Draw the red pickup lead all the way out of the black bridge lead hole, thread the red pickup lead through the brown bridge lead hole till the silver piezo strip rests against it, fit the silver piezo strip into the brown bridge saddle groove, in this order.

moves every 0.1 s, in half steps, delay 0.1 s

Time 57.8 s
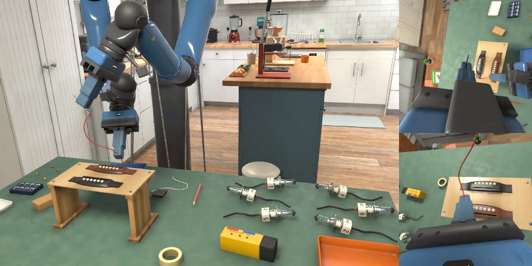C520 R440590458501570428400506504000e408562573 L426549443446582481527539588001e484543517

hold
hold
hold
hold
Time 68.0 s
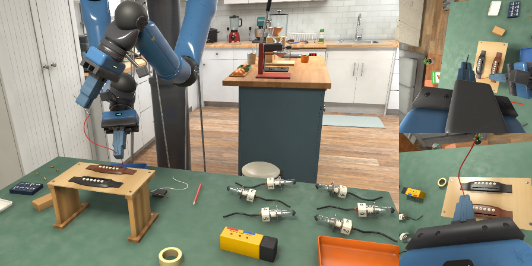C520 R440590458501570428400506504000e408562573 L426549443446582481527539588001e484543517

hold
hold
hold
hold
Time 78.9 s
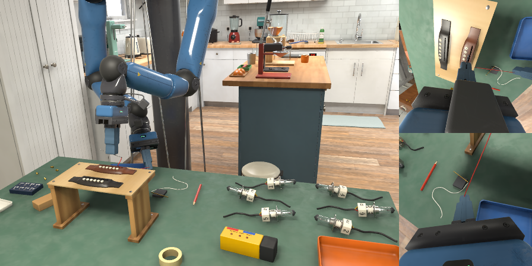C520 R452624507522573435406500467000e389563604 L433591467494596474526527593001e484557543

R502500512 L501508502
R501500504 L501502502499500498500
hold
hold
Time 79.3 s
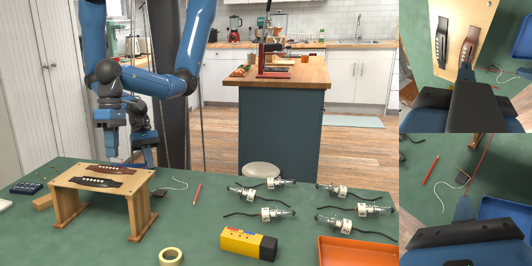C520 R453624509524575438406500465000e388563605 L433593467499596474525526593001e483557543

R503500508505498502500 L498504501
R504500518510494505500 L497510499
R505500521510494505500 L497514499499498498500
R505500521508494504500 L497516499
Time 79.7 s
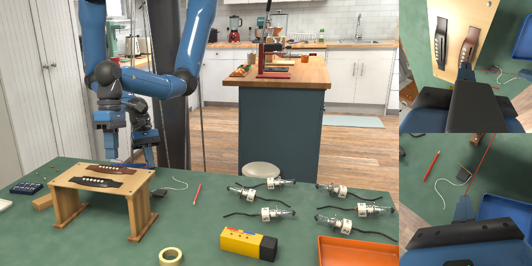C520 R453624512523578442407500462000e388563605 L433594467499596474525526593001e483557543

R505500521505494502500 L496516499499500498500
R505502521503494501500 L496516501499500496500
R504502518 L498512501
R502500512502496499500 L500510500
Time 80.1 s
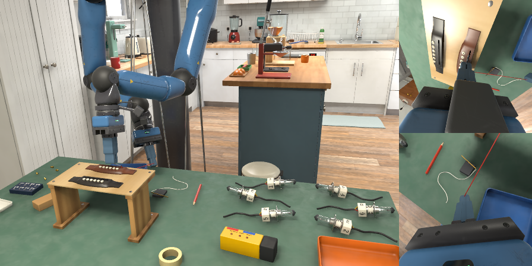C520 R454624516524580445409499459000e387563605 L432598467502596473526526593001e482557543

R503500509 L500506500
R502500506 L500504500
hold
hold
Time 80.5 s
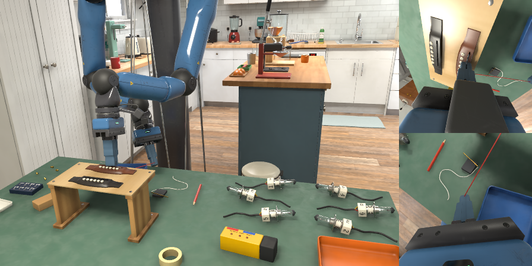C520 R455624517525580446410500457000e386562606 L432599467502596473525526593001e482557543

L498500501500500500513
hold
hold
hold
R501500502
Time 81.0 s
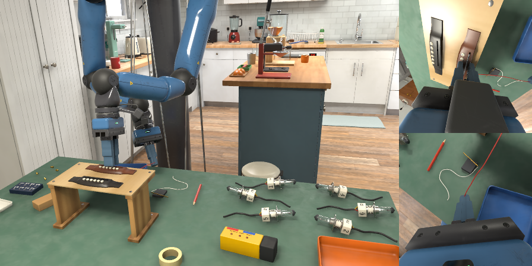C520 R455624517525580446410500457000e386562606 L432599467502596473525526593014e482557543

R502500506497500499500
R503500508
R502498506
hold
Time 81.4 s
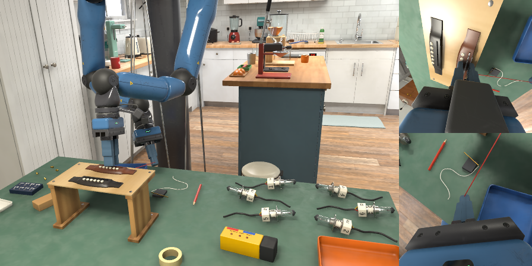C520 R455624518526580445410500457000e385562606 L432599467502596473525526593014e482557543

hold
hold
R485502493500506500520 L499488504
R466504482500512500540 L500476506501500502506
R458502477500516500540 L498470507
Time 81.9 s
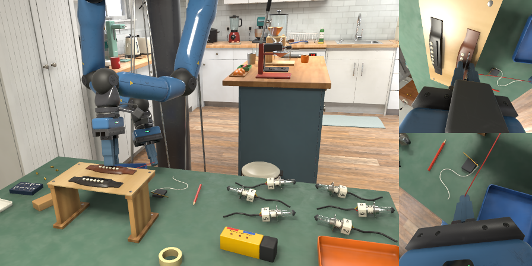C520 R454624518525580445409500459000e385562607 L432598467502596473525526593014e482557543

R454498478500518500540 L496468508499502503514
R457488485500516500540 L494466508498504505500
R462476494500516500530 L494466508498506507522
R463460504501518502500 L494464506500506506500
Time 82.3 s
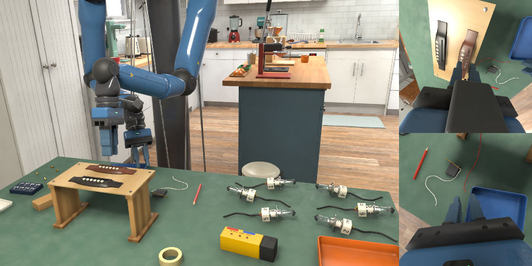C520 R444624513518580442404500471030e386562610 L431591469498596472526527593025e482557544

R466448512499518503500 L494464506500504506509
R468444518498518501500 L494462506498504507500
R472446518500516500500 L494466508498504505500
R483466512 L496480506
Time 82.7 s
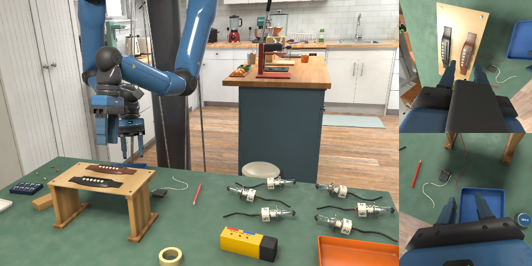C520 R437613515510580440401500484045e383560614 L430583470492596471528530591045e482557544

R495488504500502500500
L499500498501500502500
hold
L502500499
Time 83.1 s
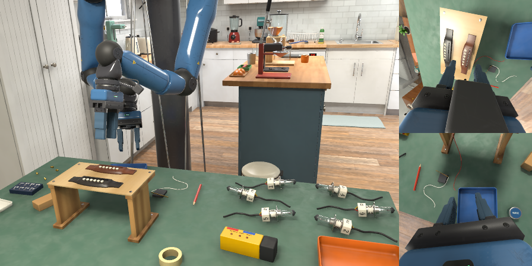C520 R434609517508580440401500487045e381559616 L429580471491595471529530591045e482557544

hold
hold
hold
hold
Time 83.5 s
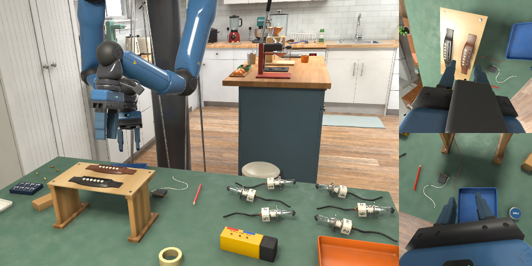C520 R434609517508580440401500487045e381559616 L429581471490595471529530591045e482557544

hold
hold
hold
hold
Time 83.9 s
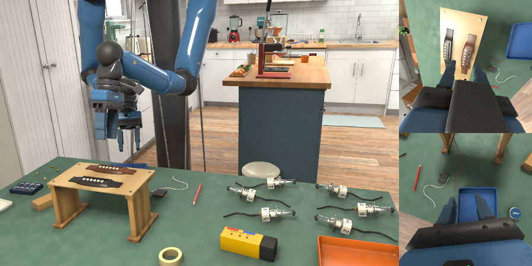C520 R434609517508580440401500487045e381559616 L429581471490595471529530591045e482557544

hold
hold
hold
hold
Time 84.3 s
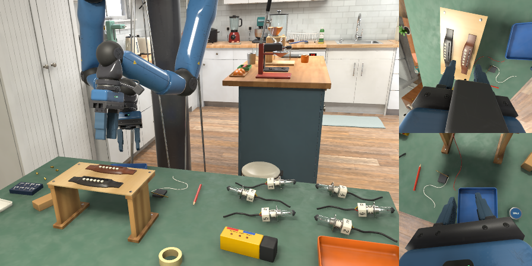C520 R434609517508580440401500487045e381559616 L429581471490595471529530591045e482557544

done
